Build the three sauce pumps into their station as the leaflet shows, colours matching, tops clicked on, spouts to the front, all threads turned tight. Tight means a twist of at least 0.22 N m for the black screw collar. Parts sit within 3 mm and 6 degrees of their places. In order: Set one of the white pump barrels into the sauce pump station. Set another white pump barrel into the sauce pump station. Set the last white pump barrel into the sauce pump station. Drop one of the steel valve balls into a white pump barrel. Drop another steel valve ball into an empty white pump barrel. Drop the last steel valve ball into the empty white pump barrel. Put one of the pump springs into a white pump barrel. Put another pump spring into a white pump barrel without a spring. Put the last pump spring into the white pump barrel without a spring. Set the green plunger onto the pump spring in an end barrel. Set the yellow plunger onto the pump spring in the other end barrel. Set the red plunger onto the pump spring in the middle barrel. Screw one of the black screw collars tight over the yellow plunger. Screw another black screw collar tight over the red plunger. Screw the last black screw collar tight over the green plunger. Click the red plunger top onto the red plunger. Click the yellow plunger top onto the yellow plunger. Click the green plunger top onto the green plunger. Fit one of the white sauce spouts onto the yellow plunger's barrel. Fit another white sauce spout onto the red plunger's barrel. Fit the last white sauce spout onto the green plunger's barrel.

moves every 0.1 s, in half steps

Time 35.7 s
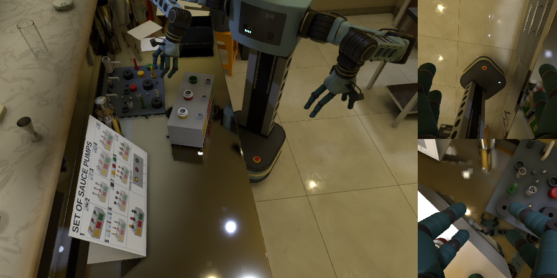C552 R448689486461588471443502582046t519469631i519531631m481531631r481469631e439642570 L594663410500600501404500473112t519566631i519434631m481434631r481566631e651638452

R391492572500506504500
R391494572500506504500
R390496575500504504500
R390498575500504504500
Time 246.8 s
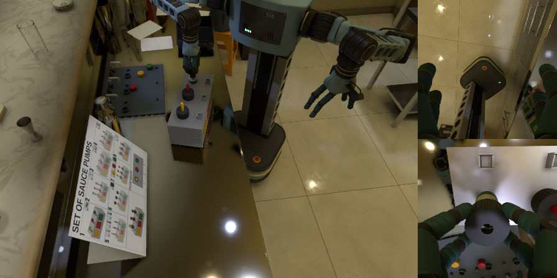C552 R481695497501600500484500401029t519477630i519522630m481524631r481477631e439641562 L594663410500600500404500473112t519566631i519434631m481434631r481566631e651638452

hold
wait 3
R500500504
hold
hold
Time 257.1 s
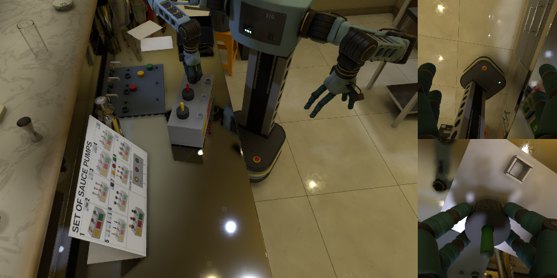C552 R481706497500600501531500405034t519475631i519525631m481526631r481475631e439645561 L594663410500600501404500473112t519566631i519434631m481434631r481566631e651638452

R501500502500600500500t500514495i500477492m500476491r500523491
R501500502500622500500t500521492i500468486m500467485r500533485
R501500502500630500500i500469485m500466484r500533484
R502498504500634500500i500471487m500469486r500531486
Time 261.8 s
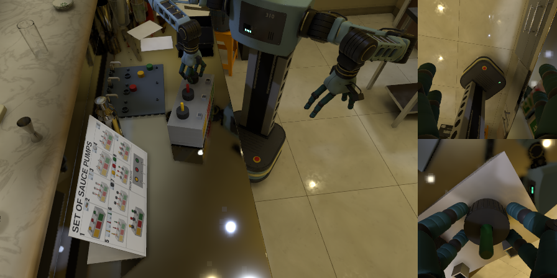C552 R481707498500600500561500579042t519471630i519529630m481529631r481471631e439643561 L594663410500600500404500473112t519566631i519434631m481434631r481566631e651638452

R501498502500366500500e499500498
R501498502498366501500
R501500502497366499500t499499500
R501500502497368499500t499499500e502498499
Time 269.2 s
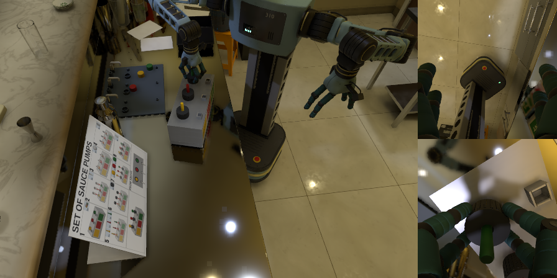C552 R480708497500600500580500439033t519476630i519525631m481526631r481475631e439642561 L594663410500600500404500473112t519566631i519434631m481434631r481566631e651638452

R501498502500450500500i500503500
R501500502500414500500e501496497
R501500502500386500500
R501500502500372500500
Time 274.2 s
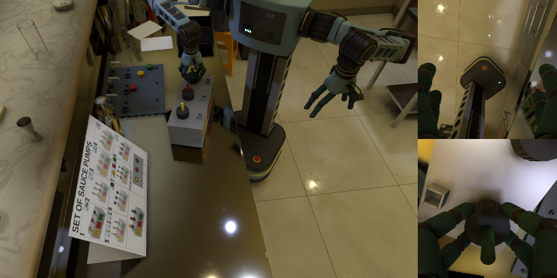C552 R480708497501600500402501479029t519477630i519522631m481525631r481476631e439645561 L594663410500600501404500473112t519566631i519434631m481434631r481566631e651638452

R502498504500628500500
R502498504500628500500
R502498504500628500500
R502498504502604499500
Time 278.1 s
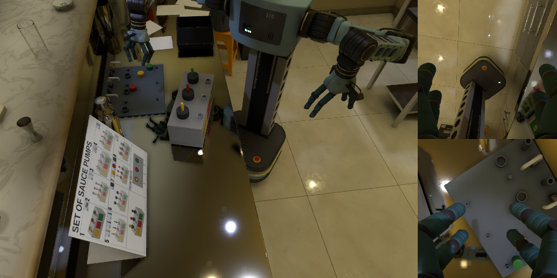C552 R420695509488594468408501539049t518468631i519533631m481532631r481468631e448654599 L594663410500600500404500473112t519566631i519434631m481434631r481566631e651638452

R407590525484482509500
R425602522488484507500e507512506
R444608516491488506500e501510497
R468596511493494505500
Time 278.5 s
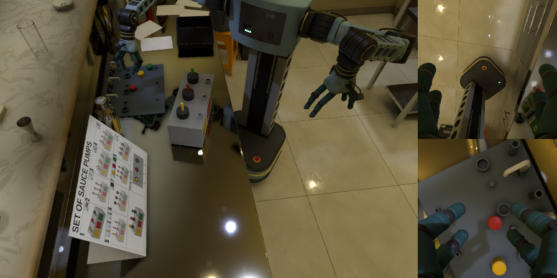C552 R406712512489591459404501529049t518468631i519533631m481532631r481468631e449656601 L594663410500600500404500473112t519566631i519434631m481434631r481566631e650638452

R486576508
R496546506
hold
hold
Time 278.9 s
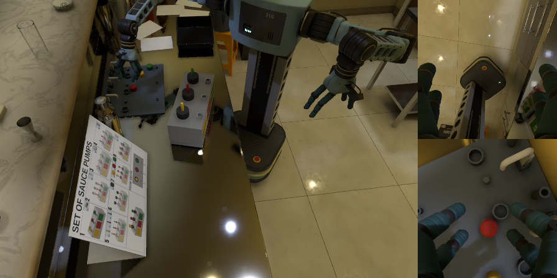C552 R403722512488590458404500528049t518468631i519533631m481532631r481468631e448656600 L594663410500600500404500473112t519566631i519434631m481434631r481566631e651638452

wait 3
R503500501
hold
R502500499
hold
hold
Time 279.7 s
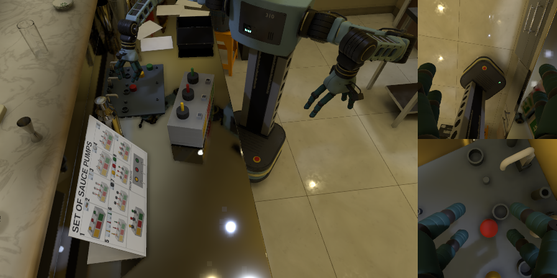C552 R403722512488590458404500528049t518468631i519533631m481532631r481468631e448656600 L594663410500600500404500473112t519566631i519434631m481434631r481566631e651638452

hold
R502522504
R500546504
R498568505
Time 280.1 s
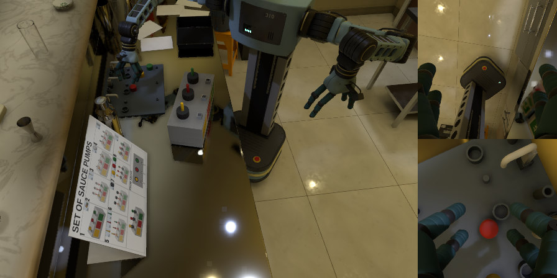C552 R403726512488590458404500529049t518468631i519533631m481532631r481468631e448656600 L594663410500600500404500473112t519566631i519434631m481434631r481566631e651638452

R500576504
R500566504
R502550504
R501526502
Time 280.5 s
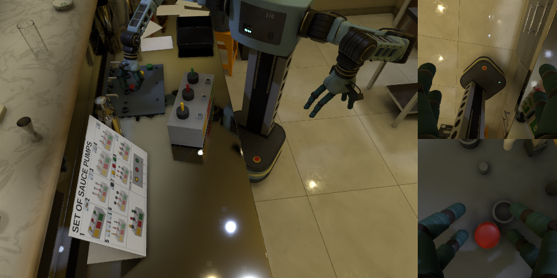C552 R403737513488590458404500528049t518468631i519533631m481532631r481468631e446656596 L594663410500600500404500473112t519566631i519434631m481434631r481566631e651638452

hold
R503502501
hold
hold
Rt500506500i500494501m500494500r500506500
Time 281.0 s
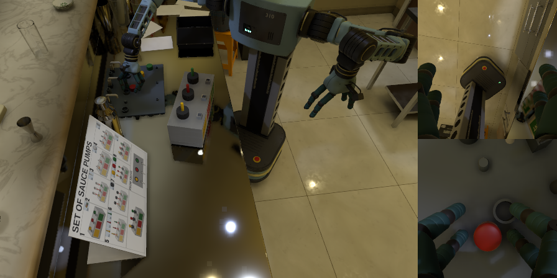C552 R403739513488590458404500528049t518468631i519533631m481532631r481468631e446656595 L594663410500600500404500473112t519566631i519434631m481434631r481566631e651638452

Rt500513500i500488501m500488500r500512500
Ri500488500m500488500r500512500
Rt500506500i500494500m500494500r500505500
hold
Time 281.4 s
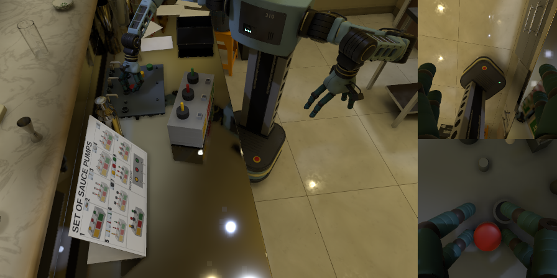C552 R403739513488590458404500528026t518480631i519522631m481523632r481476631e446656595 L594663410500600500404500473112t519566631i519434631m481434631r481566631e651638452

Rt500505498i500493498m500491497r500508498
R501494502t500510496i500485495m500484494r500516495
R503472501t500514494i500479491m500477491r500523491
R504444500t500509496i500484493m500479492r500522492
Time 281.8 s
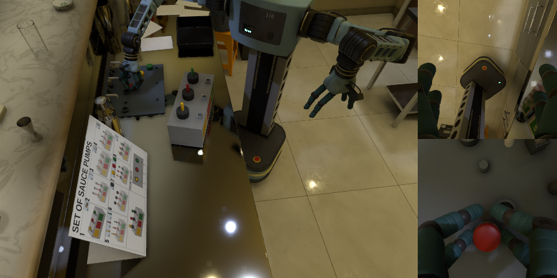C552 R403737513488590458404500528000t518491627i519507626m481521631r481478631e446656596 L594663410500600500404500473112t519566631i519434631m481434631r481566631e651638452

R513414495500498500500t500492503i500509503m500498500r500504500
R523392488500496500500i500514506m500497500r500504500
R539384478500492500500t500491504m500496501r500505500
R554384467500488500500m500495500r500507499
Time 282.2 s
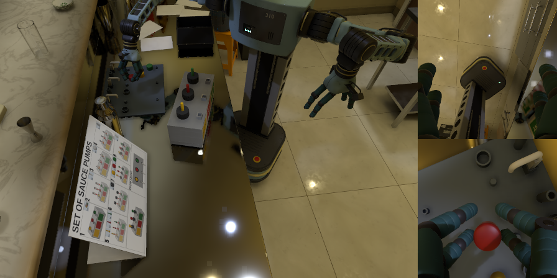C552 R408719510488590457403500526020t518481631i519517630m481523632r481477632e449656601 L594663410500600500404500473112t519566631i519434631m481434631r481566631e651638452

R568394460502484499500m500494499r500507499
R581404454502484499500m500493499r500508499
R589416449500482500500m500492498
R596424444499480498500m500491498r500509498
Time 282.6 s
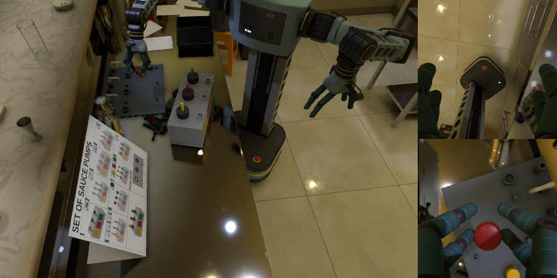C552 R421702502492590457401499516021t518481631i519519631m481523632r481478632e448655600 L594663410500600500404500473112t519566631i519434631m481434631r481566631e651638452

R603434441499478498500m500490498
R606440438499478498500m500490497r500510497
R608446437499478498500m500489497
R610452436499478498500r500511497e474470437 Le497500499
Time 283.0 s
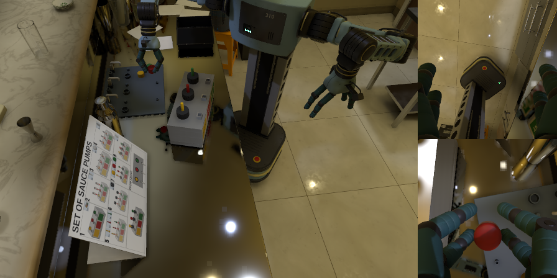C552 R440692491498590456400500503022t518481631i519519631m481523632r481478632e444652593 L594663410500600500404500473112t519566631i519434631m481434631r481566631e651638452

R613460437499476498500m500488496r500511496
R613464437500476500500m500487496r500512496
R613470437500476500500
R614476435499476498500m500486496r500513496
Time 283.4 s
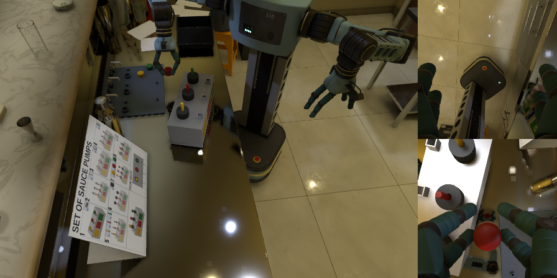C552 R459686479504590457401499489022t518481631i519519631m481522632r481478632e440645579 L594663410500600500404500473112t519566631i519434631m481434631r481566631e651638452

R612484435499476498500m500486495r500514495
R607494439499478498500m500485495e497466408
R582510456499484498500r500515495
R550524473m500484494
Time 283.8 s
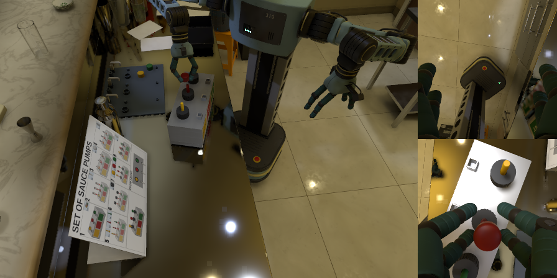C552 R476686469509590458402500478022t518481631i519519631m481522632r481478632e439640563 L594663410500600500404500473112t519566631i519434631m481434631r481566631e651638452

R522524491497496499500r500516495
hold
Rm500483494r500517494
R501500502499498498500
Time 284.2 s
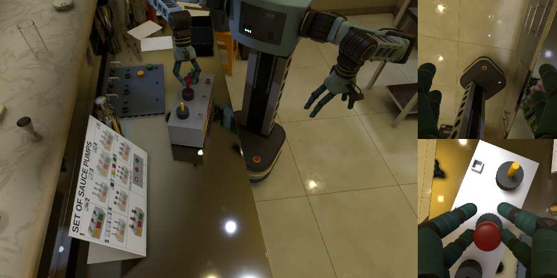C552 R478688468510590457403500477022t518481631i519519631m481522631r481478632e439640561 L594663410500600500404500473112t519566631i519434631m481434631r481566631e651638452

Rm500482494r500518494
hold
Rm500481493r500519493
hold
Rm500480493r500520493
R499498503
R497498503r500521492
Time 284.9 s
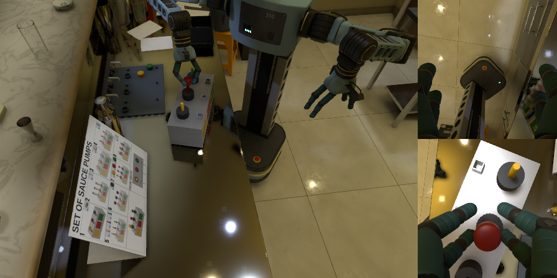C552 R478688468511590457403500476022t518481631i519519631m481522631r481478632e439640561 L594663410500600501404500473112t519566631i519434631m481434631r481566631e651638452

Rm500479492
Rr500522492
Rm500478492
hold
Rm500477491r500523491
R501500502
R499502503m500476491r500524491
R498504501
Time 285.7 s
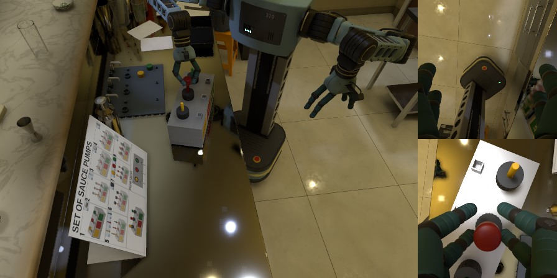C552 R478688468511590457403500476022t518481631i519519631m481522631r481478631e439640562 L594663410500600501404500473112t519566631i519434631m481434631r481566631e651638452

R499506503r500525491
R501510502m500475490
R501516502r500525490
R501520502m500474490r500526490
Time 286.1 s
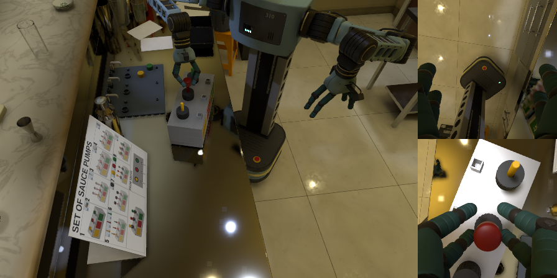C552 R477690468511590457403500476022t518481631i519519631m481522631r481479632e439641562 L594663410500600500404500473112t519566631i519434631m481434631r481566631e651638452

R499522503
R500520504m500473489r500526489
R502518504r500527489
R502514504
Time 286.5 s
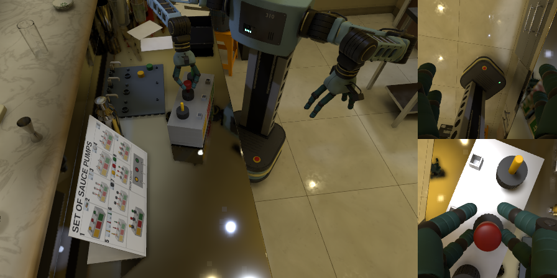C552 R477694468511590457403500476022t518481631i519519631m481522631r481479632e439642562 L594663410500600501404500473112t519566631i519434631m481434631r481566631e651638452

R501512502m500472489
Rr500527488
Rm500471488r500527488
Rr500528488
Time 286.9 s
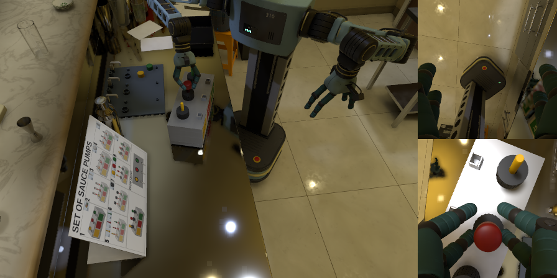C552 R477694468510590457403500476022t518481631i519519631m481522631r481479631e439642561 L594663410500600500404500473112t519566631i519434631m481434631r481566631e651638452

hold
Rm500470487
Rr500528488
R499502503m500469487
R499490503r500529488
R499480503
R501474502m500468486
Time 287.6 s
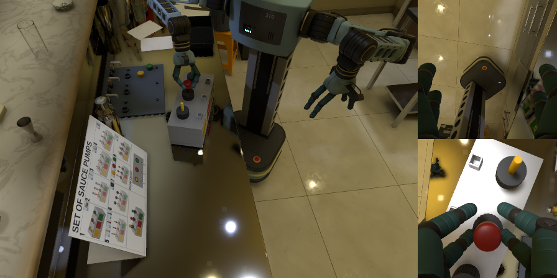C552 R477692468511590457403500476022t518481631i519519631m481521632r481479632e439642561 L594663410500600501404500473112t519566631i519434631m481434631r481566631e651638452

R502476504r500530487
R502482504
Rm500468485r500531486
R501492502
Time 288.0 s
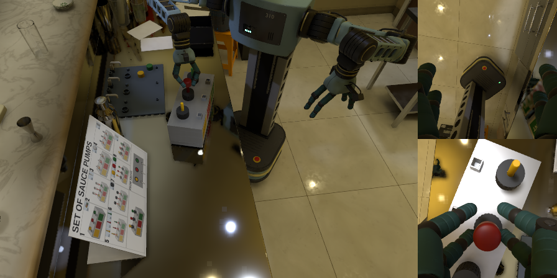C552 R477691468511590457403501476022t518481631i519519631m481521632r481478632e439642562 L594663410500600501404500473112t519566631i519434631m481434631r481566631e651638452

Rr500532485
Rm500467484
Rr500533485
Rr500533484
R502498504m500466483
R502510504
R502516504r500534483
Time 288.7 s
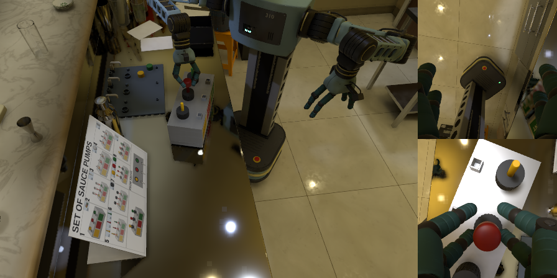C552 R477691468511589457403500476022t518481631i519519631m481521632r481479632e439642562 L594663410500600500404500473112t519566631i519434631m481434631r481566631e651638452

R502520504m500466482
R501516502
Rr500535482
Rm500465482
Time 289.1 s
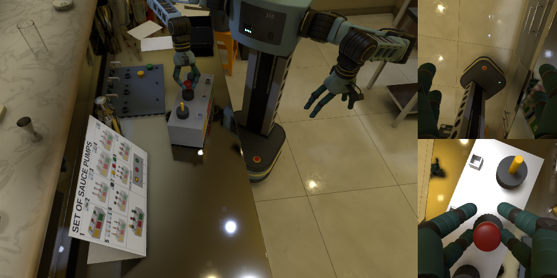C552 R477694468511590457403500476022t518481631i519519631m481521632r481479632e439643561 L594663410500600501404500473112t519566631i519434631m481434631r481566631e651638452

hold
Rm500465481r500536481
hold
Rt500488500i500512500m500476486r500525486
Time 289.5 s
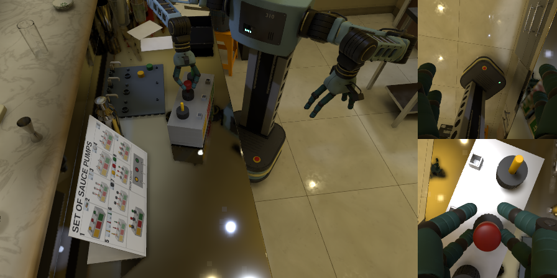C552 R477694468511590457403500476022t518481631i519519631m481521632r481479632e439643561 L594663410500600501404500473112t519566631i519434631m481434631r481566631e651638452

Rm500478487r500523487
Rm500479488r500521488
Rm500480490r500519490
Rm500482491r500518491
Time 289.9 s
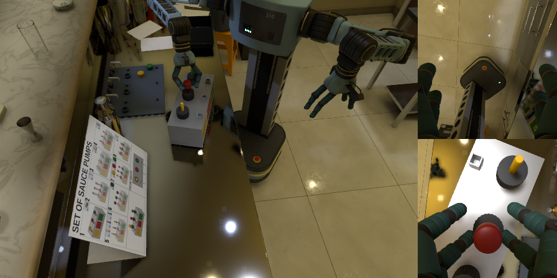C552 R477694468511590457403500476045t518469631i519530631m481522629r481479629e439643561 L594663410500600501404500473112t519566631i519434631m481434631r481566631e651638452

Rm500483492r500516492
Rm500485494r500514494
Rm500486495r500513495
Rm500488496r500511497
Rm500490497r500510497
Rm500491498r500508498
Rm500493499r500506499
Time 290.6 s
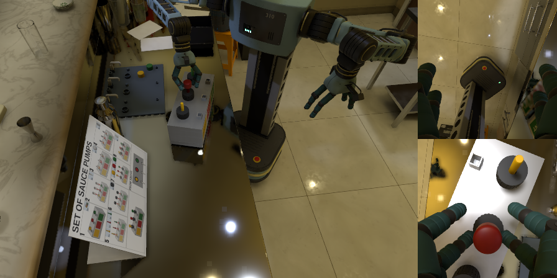C552 R477694468511590457403500476045t518469631i519531631m481522629r481478629e439643561 L594663410500600501404500473112t519566631i519434631m481434631r481566631e651638452

Rm500494500r500505500
Rm500496500r500503500
Rm500497500r500502500
Rm500499500r500501500
Rm500501500r500499501
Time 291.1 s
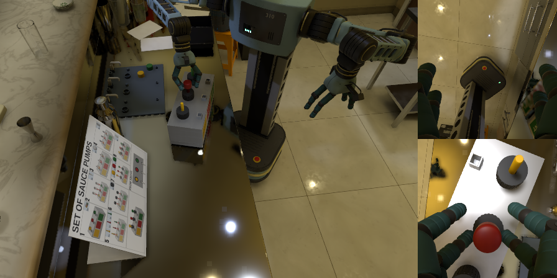C552 R477694468511590457403500476045t518469631i519531631m481523630r481477630e439643561 L594663410500600501404500473112t519566631i519434631m481434631r481566631e651638452

Rm500502501r500498501
Rm500503501r500497501
Rm500504501r500495501
Rm500506501r500494501
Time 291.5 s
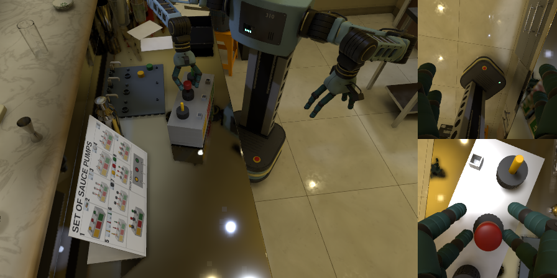C552 R477694468511590457403500476045t518469631i519531631m481526631r481473631e439643561 L594663410500600500404500473112t519566631i519434631m481434631r481566631e651638452

Rr500495500
Rm500504500
hold
hold
R499472503e504482498
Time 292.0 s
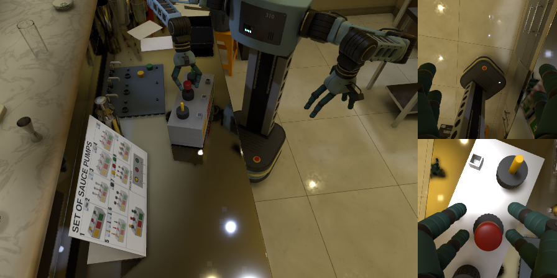C552 R477694468511590457403500476045t518469631i519531631m481531631r481469631e439643561 L594663410500600501404500473112t519566631i519434631m481434631r481566631e651638452

R495446509500504500500e503480507
R473432530500514500500e502486536
R448436558500526500500e502500568
R423454581500538500500
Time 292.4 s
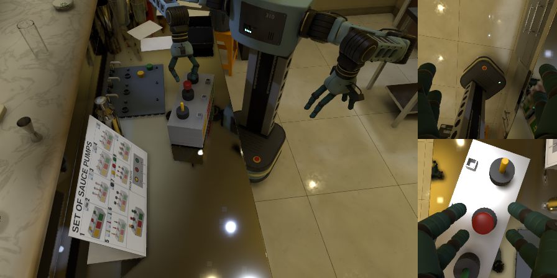C552 R473684472508590456401500483045t518469631i519531631m481531631r481469631e439640567 L594663410500600501404500473112t519566631i519434631m481434631r481566631e651638452

R409474595500544500500
R404494599503546501500
R404506599503548501500
R406514598503548501500
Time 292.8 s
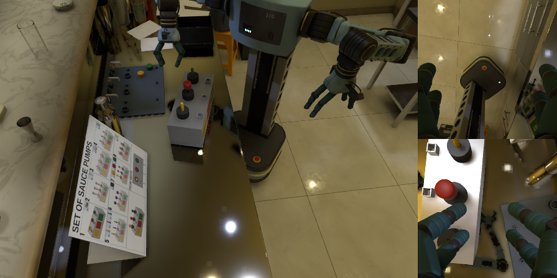C552 R457681489496589455400500510045t518469631i519531631m481531631r481469631e442647586 L594663410500600501404500473112t519566631i519434631m481434631r481566631e651638452

R406520598503548501500
R407528600503546501500
R407534600503546501500e550550581
R411540599503546501500e552548570
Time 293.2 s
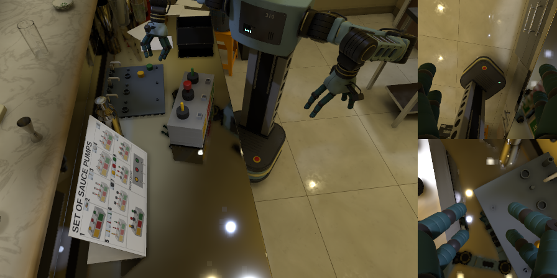C552 R440685506484590458407501537045t518469631i519531631m481531631r481469631e450656603 L594663410500600501404500473112t519566631i519434631m481434631r481566631e651638452

R412546596503546501500
R413554594503544501500
R416562592503542501500
R419572589501540502500e549522541
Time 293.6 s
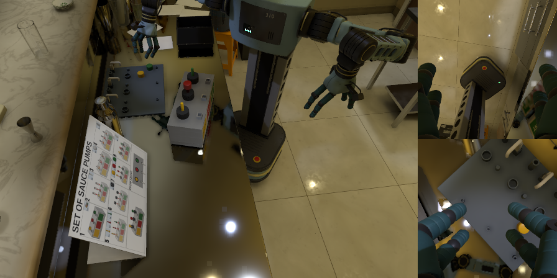C552 R424694522474590464420501560045t518469631i519531631m481531631r481469631e459662613 L594663410500600501404500473112t519566631i519434631m481434631r481566631e651638452

R424580585501538502500e544520534
R432592577501536502500e536516524
R441602567503532501500e527510519
R453614556503524501500e519504514
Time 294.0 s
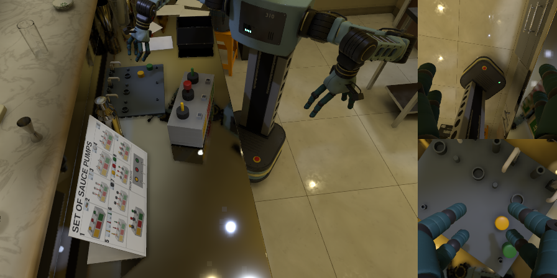C552 R412710535467590471434501576045t518469631i519531631m481531631r481469631e466665618 L594663410500600500404500473112t519566631i519434631m481434631r481566631e650638452

R467618541501518502500e509502507
R483604526
R493582514501506502500
R499548507
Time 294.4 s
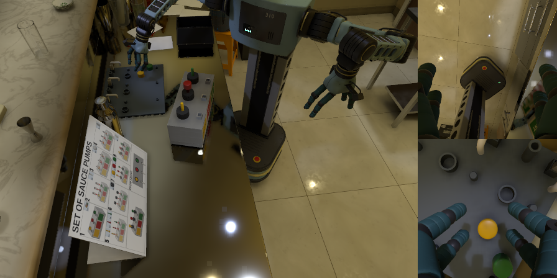C552 R407728540465590474441500581045t518469631i519531631m481531631r481469631e466665619 L594663410500600500404500473112t519566631i519434631m481434631r481566631e650638452

hold
hold
R503500501
hold
R503502501
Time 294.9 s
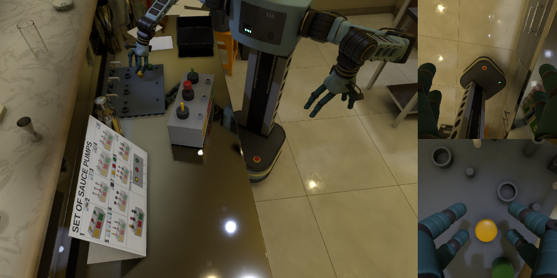C552 R407731541464590474441500581045t518469631i519531631m481531631r481469631e466665618 L594663410500600500404500473112t519566631i519434631m481434631r481566631e650638452

R502518499
R501536497e491502493
R501542497e487500490
R502538499e488496492
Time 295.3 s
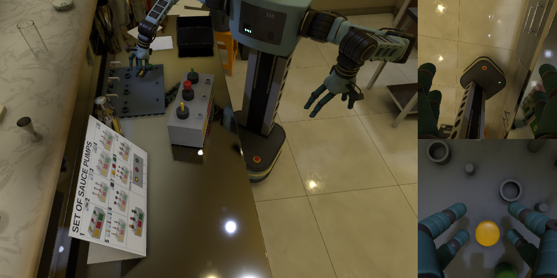C552 R407736540464590474441500581045t518469631i519531631m481531631r481469631e465665617 L594663410500600500404500473112t519566631i519434631m481434631r481566631e650638452

R503524501e491494495
hold
hold
hold
hold
